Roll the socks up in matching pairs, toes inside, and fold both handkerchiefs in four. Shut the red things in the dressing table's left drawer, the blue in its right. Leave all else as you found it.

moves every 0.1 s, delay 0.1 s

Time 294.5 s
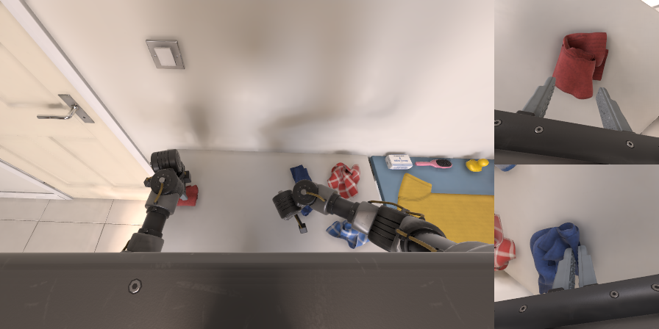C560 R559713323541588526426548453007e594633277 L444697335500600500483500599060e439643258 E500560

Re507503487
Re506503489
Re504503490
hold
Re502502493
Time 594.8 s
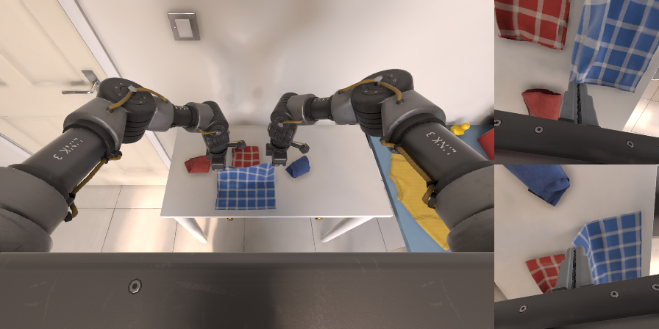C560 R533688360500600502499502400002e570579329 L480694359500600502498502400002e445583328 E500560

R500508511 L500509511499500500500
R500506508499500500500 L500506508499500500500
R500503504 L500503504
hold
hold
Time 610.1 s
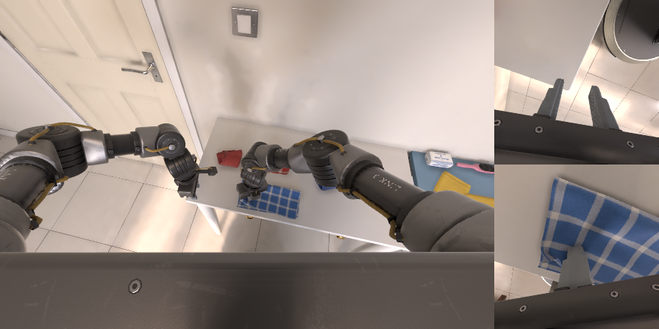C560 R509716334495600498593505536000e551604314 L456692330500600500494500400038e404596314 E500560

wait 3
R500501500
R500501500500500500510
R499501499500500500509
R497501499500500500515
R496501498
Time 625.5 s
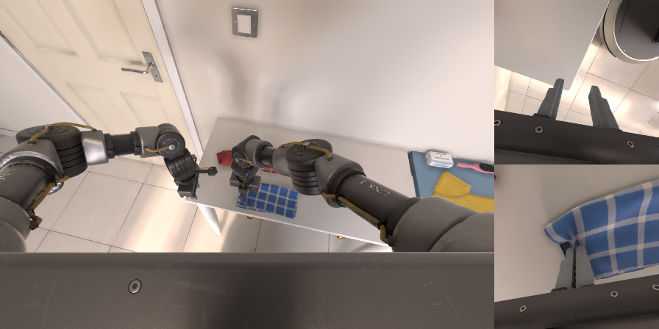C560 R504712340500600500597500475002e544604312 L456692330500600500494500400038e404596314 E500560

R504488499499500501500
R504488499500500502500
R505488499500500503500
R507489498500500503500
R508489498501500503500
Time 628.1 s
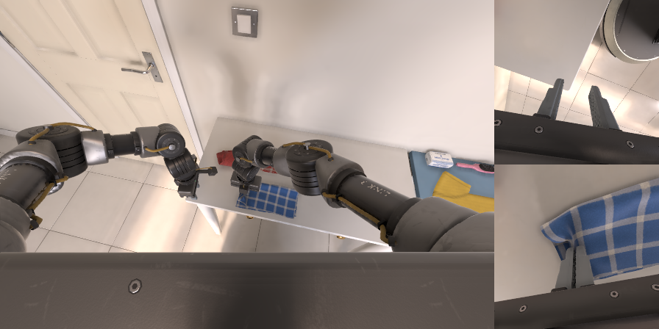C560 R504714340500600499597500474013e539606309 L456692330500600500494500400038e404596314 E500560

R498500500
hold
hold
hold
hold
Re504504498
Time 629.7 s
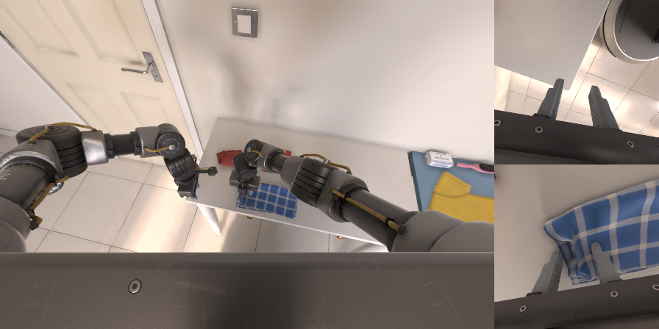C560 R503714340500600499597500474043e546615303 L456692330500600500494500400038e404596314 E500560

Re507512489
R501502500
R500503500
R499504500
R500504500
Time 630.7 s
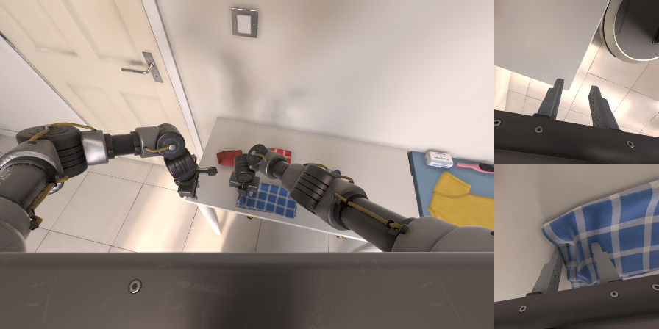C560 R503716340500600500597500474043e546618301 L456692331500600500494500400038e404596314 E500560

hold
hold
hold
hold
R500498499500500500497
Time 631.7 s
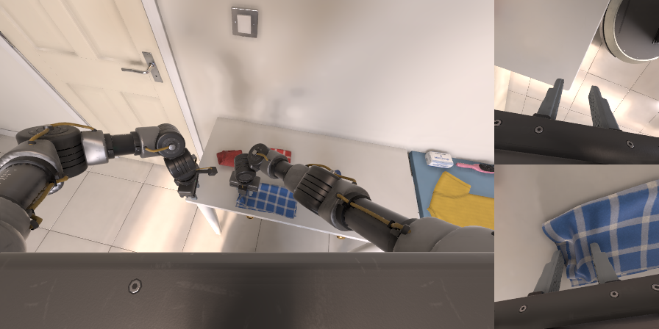C560 R503715340500600500597500475040e549619300 L456692330500600500494500400038e404596314 E500560

hold
R500500500
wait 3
R501501500
R501503500
R500503500
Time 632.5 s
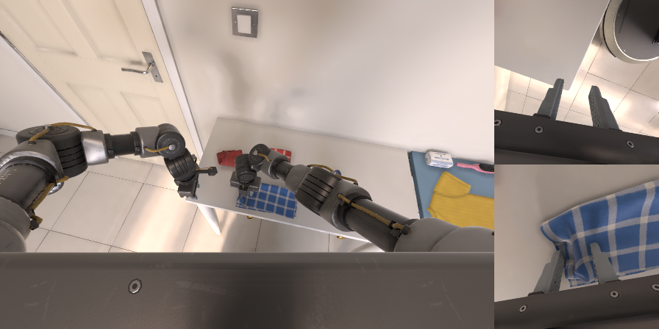C560 R504715340500600500597500475040e549619300 L456692330500600500494500400038e404596314 E500560

R499503500
R500503499500500500497
R500503499500500500509
R500500500
hold
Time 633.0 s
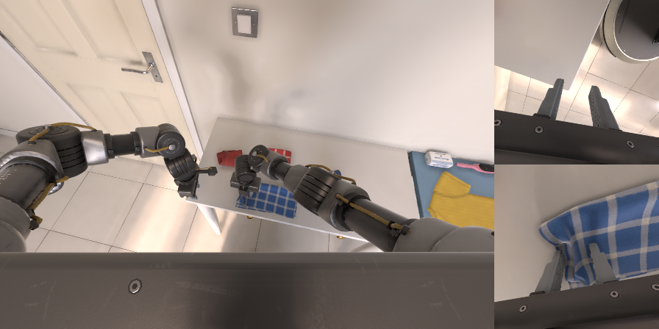C560 R504716340500600500597500475037e547619300 L456692331500600500494500400038e404596314 E500560

hold
R501500500
hold
hold
hold
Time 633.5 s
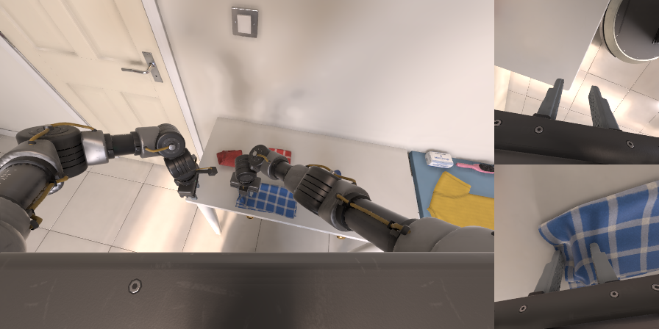C560 R504716340500600500597500475039e548619300 L456692330500600500494500400038e404596314 E500560

R500502500
R500503499
R500504499
R500504499500500500494
R501503500
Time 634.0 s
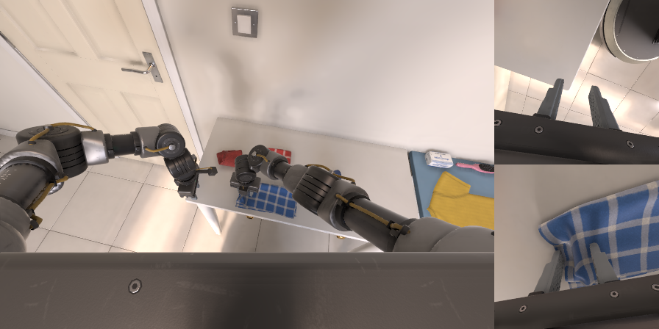C560 R504717340500600500597500475039e547619300 L456692331500600500494500400038e404596314 E500560

hold
hold
R500503499500500500494
hold
R500502500500500501497
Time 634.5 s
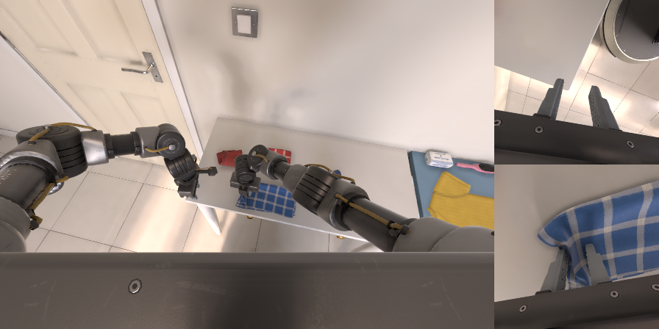C560 R504716340501600500597499475027e547618300 L456692331500600500494500400038e404596314 E500560

hold
R500503500500500500496
hold
R500503500500500500497
hold
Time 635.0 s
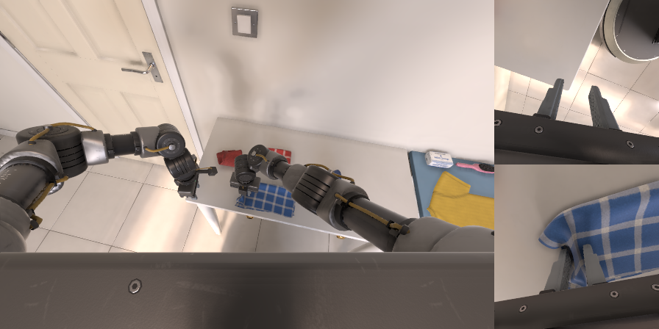C560 R504716340501600500597499475018e547618300 L456692331500600500494500400038e404596314 E500560

R500502499500501501496
hold
R501503499500500500497
hold
R500503500500500500494
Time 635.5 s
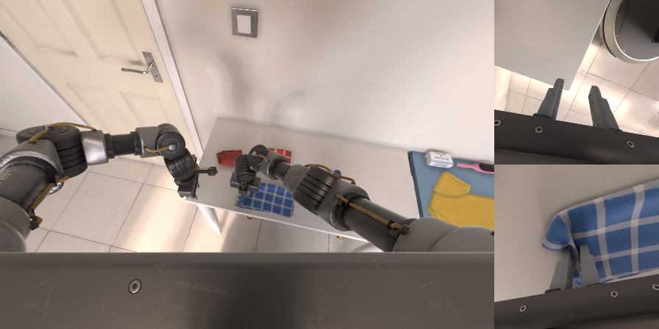C560 R504716340500600500597500475012e547619300 L456692331500600500494500400038e404596314 E500560

R500503500500500500494
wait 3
R501502500
hold
R501503500
hold
hold
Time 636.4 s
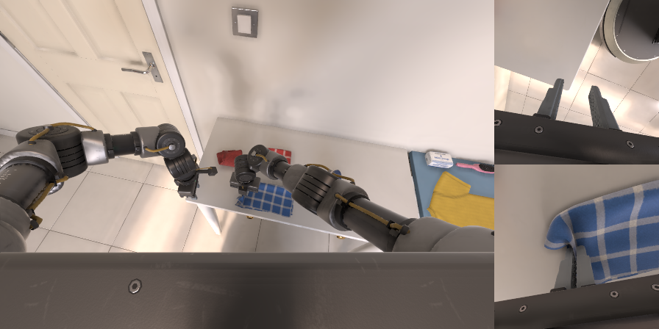C560 R503716340500600500597500475003e547618300 L456692331500600500494500400038e404596314 E500560

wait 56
R501501500
R501500500
R501499500
hold
hold
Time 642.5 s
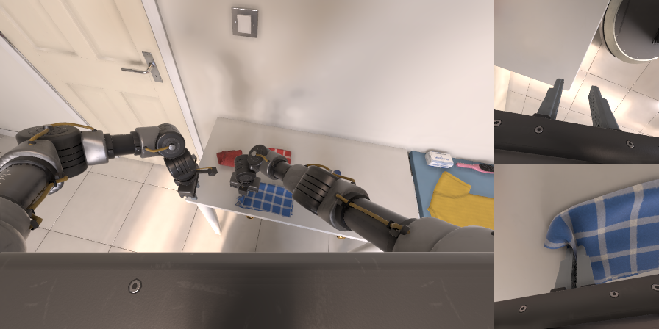C560 R504716340500600500597500475003e548619300 L456692330500600500494500400038e404596314 E500560

R500499499
hold
R500499500
hold
hold
hold
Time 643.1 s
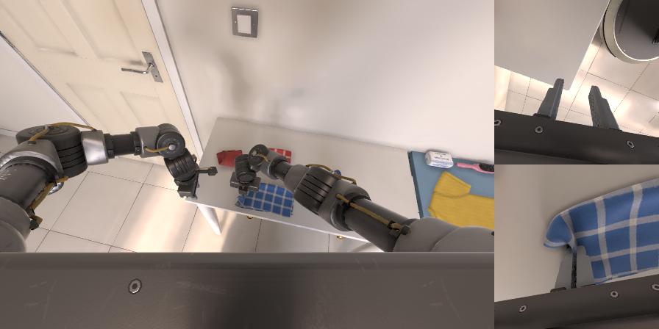C560 R504716340500600500597500475003e548619300 L456692330500600500494500400038e404596314 E500560

R500497500
R501494500
R501491500500500501500
R501488499
R503487499
R504488499500501501500
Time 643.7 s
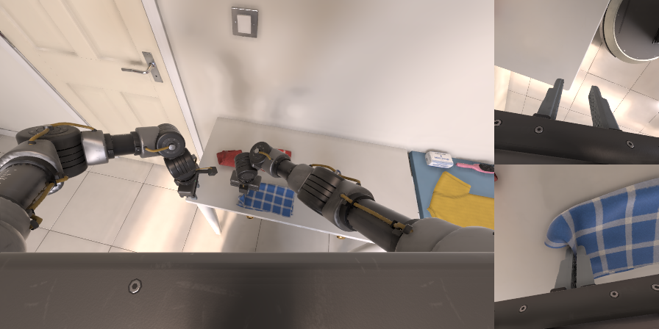C560 R504711340500600501597501475003e552620300 L456692330500600500494500400038e404596314 E500560

R504489499500501502500
R506490499500500502500
R506492498
R506494499500500501500
R503497500500500501500
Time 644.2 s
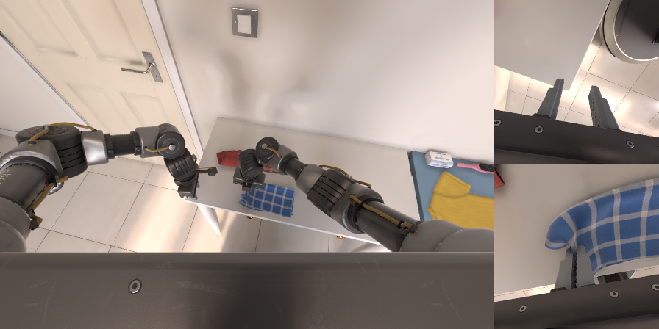C560 R507706339497600501597503474003e558622299 L456692330500600500494500400038e404596314 E500560

R501499500
hold
hold
R502497499500500501500
R504494498500500502500
R508491498501500504500
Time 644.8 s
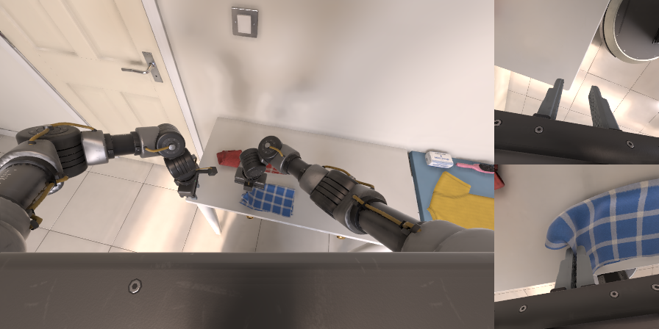C560 R508704339495600501597505475003e561623298 L456692330500600500494500400038e404596314 E500560

R511489497501500505500
R513489497501500505500
R512490497501500505500
R512492496501500505500
R513494497501500506500
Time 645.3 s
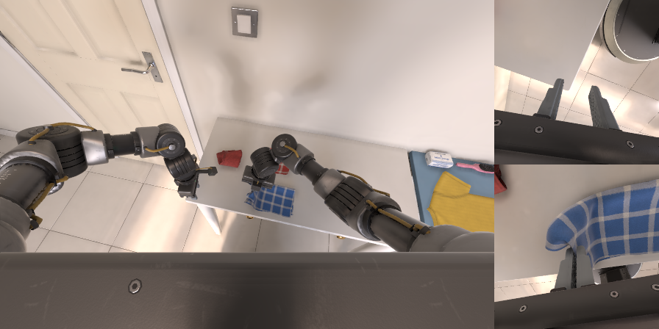C560 R514699337486599504596515475003e572627294 L456692330500600500494500400038e404596314 E500560

R514495497501500507500
R515496497501500507500
R515497496501500507500
R515498496502500507500
R515500497502500507500
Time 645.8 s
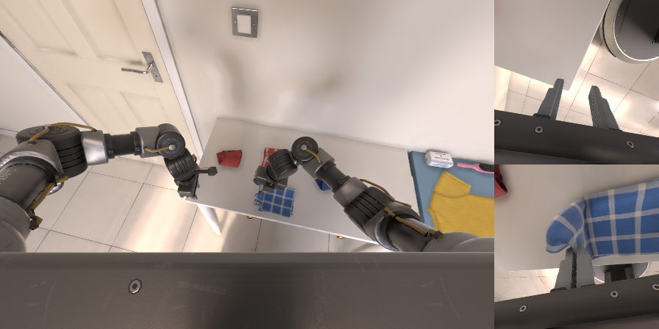C560 R521697336475597506593526475003e585629288 L456692330500600500494500400038e404596314 E500560

R514501497502500508500
R514503497502500509500
R514505497502500509500
R514506497502500509500
R513507497502500509500
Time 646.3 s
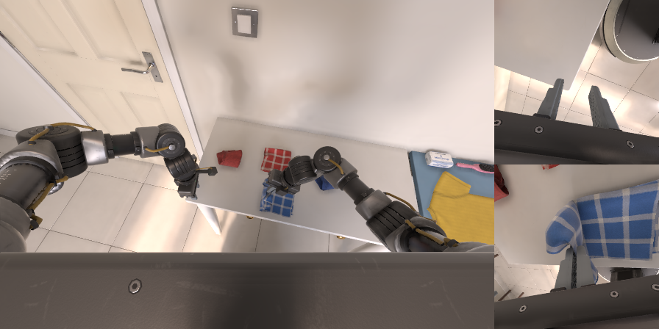C560 R529698334461591509588540476003e597631279 L456692330500600500494500400038e404596314 E500560

R513508497502500508500
R512509496502500508500
R511510497502500508500e510504483
R510511497502500508500e507504484
R510511497502501508500e507502487
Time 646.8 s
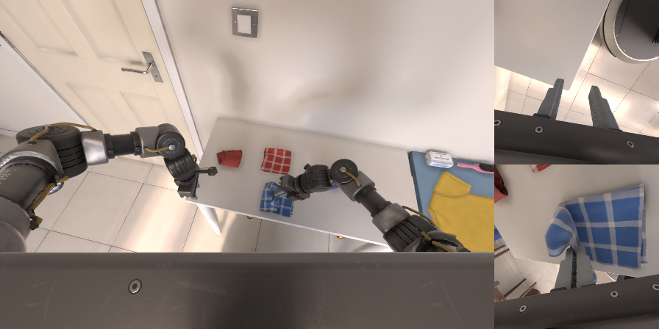C560 R536704332446583512580555478003e603632271 L456692330500600500494500400038e404596314 E500560

R510511498502501507500
R509512498502500507500
R508512498502500507500
R507510498502500506500
R505507499501500504500
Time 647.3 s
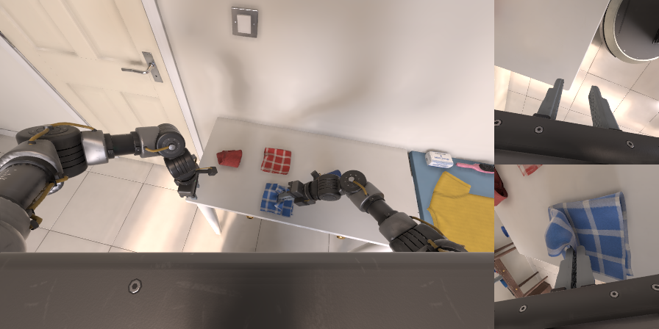C560 R540709331437576515573565480003e605633268 L456692330500600500494500400038e404596314 E500560

R503504499
hold
hold
hold
R500500500500500500511
R502499500500500499525
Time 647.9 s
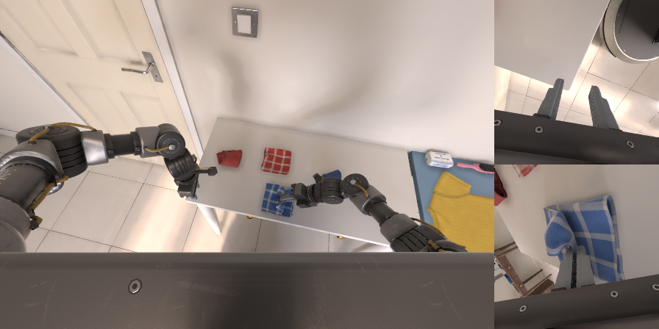C560 R541711331435574516572567480003e605633268 L456692330500600500494500400038e404596314 E500560

R506496499
R510494498500500498527
R512493497500500496500
R513492496499500495500
R512491497498500494500
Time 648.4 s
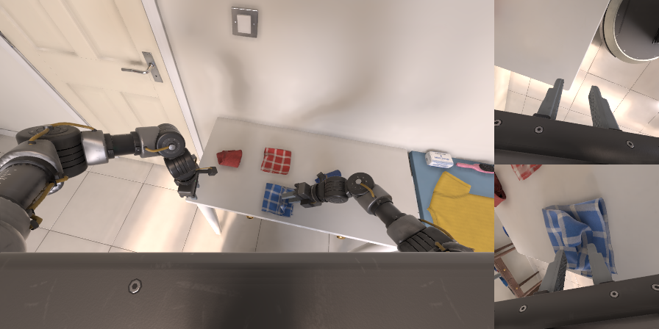C560 R546708330439578515575563480031e609631266 L456692330500600500494500400038e404596314 E500560

R510491498498500493504
R509490498498500492500
R508488498498500492500
R507487499498500492500
R507487500498500492503
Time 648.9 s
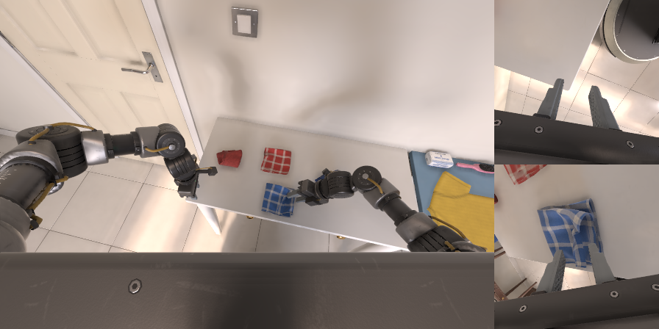C560 R551701329452587512584549478038e613629267 L456692330500600500494500400038e404596314 E500560

R505488500498500493500
R502491500499500495500
R501495500499500497500
R500498500
hold
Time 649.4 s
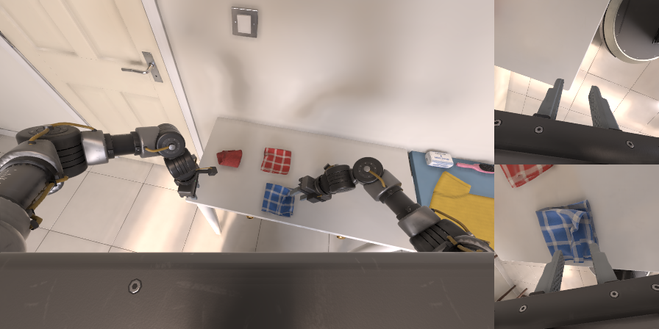C560 R552698329458590511587543477038e614627270 L456692330500600500494500400038e404596314 E500560

hold
R496501501499499497493
R491501502498499494477
R486502503497500490500
R483503505497500487464
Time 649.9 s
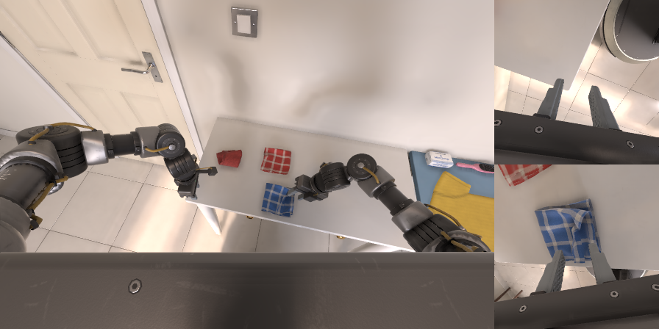C560 R549699330465593508590536476021e609628275 L456692330500600500494500400038e404596314 E500560

R481503505496500485500
R481503505496500485500
R480506506497500485500e464491536
R479509506497499485500e462486539
R482512506496500485500e458488533
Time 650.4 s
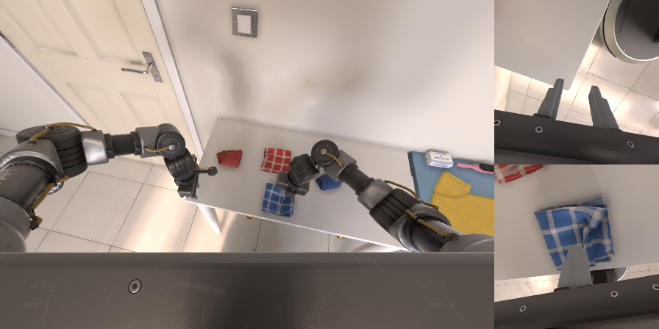C560 R537702333494600501597506475000e591625292 L456692330500600500494500400038e404596314 E500560

R486514505496500486500
R492517502498500490500
R498519501
R501519499
R500515499
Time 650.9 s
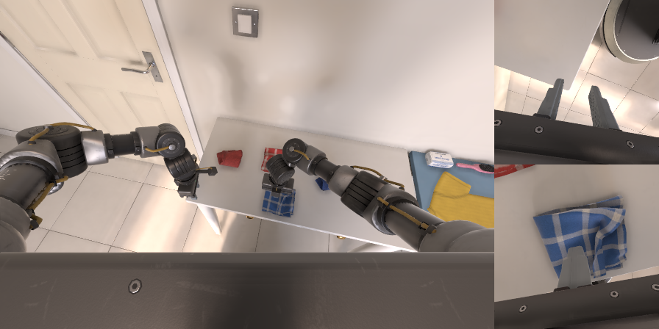C560 R535711334506600498597494475000e578623298 L457692330500600500494500400038e404596314 E500560

R500509499
hold
hold
hold
R500500500
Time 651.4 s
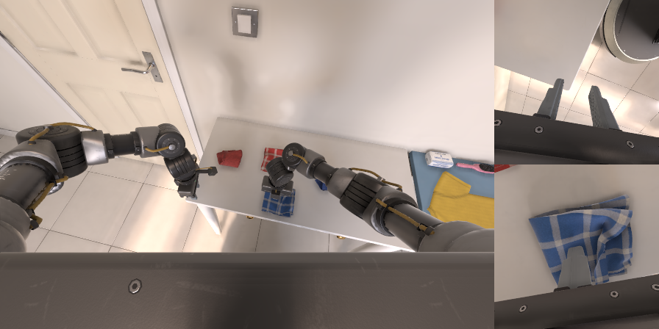C560 R535713334505600498597494475000e578623298 L457692330500600500494500400038e404596314 E500560

R500502500
R500503500
R500503500
R500503500
R500504500
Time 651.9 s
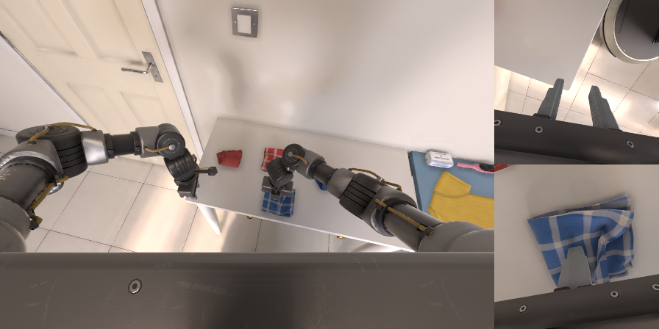C560 R535715334505600498597494475000e577624298 L456692330500600500494500400038e404596314 E500560

R500504500
R500504500
R500503500
R500503499
R500500500
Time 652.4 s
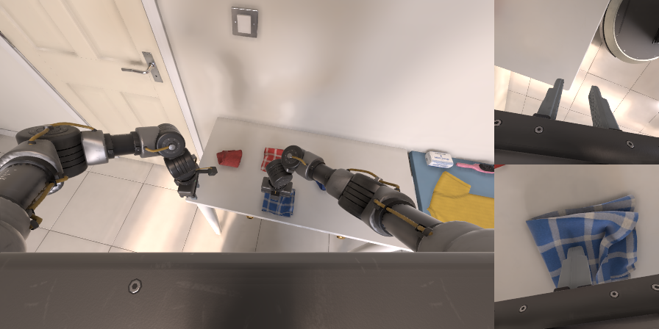C560 R535716334505600499597494475000e577624298 L456692331500600500494500400038e404596314 E500560

hold
hold
hold
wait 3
R501501499
R501501499500500500510
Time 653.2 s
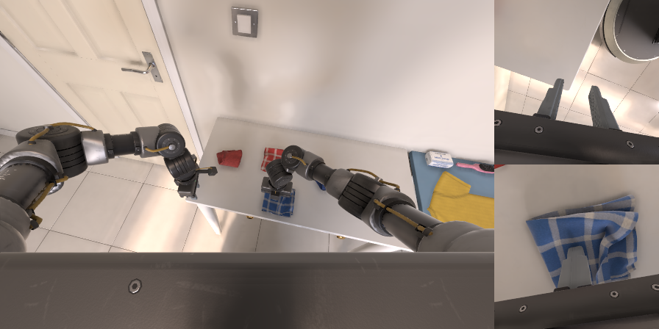C560 R535716334505600498597494475000e577624298 L456692330500600500494500400038e404596314 E500560

R503501499500500500509
R504501499500500500516
R505500499
R504501498500500500515
R504501498
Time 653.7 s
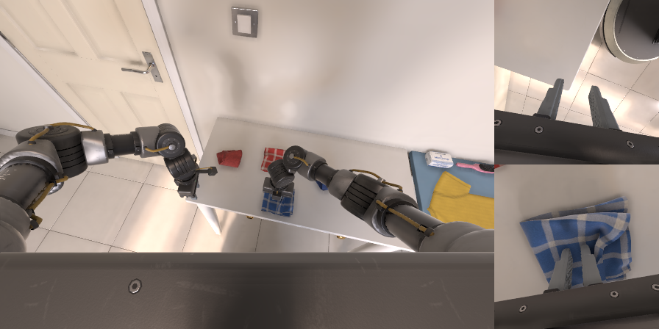C560 R536716334505600499597495475023e579624297 L456692331500600500494500400038e404596314 E500560

R504501498500500500508
R505501499
R505501499499500499508
R506501499
R505501499500500500508
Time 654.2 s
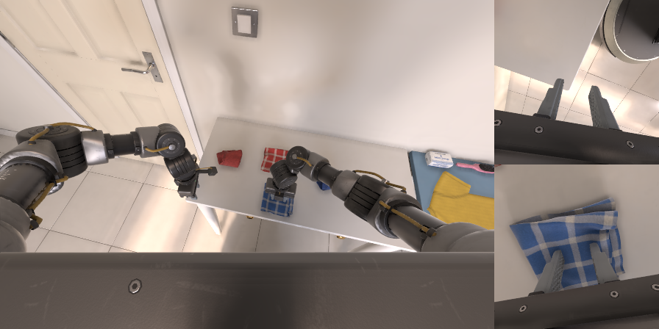C560 R539716333505600498597494475045e580624297 L456692331500600500494500400038e404596314 E500560

R506501499
R504501499500500500507
R505501499
R505501498500500499508
R505501498
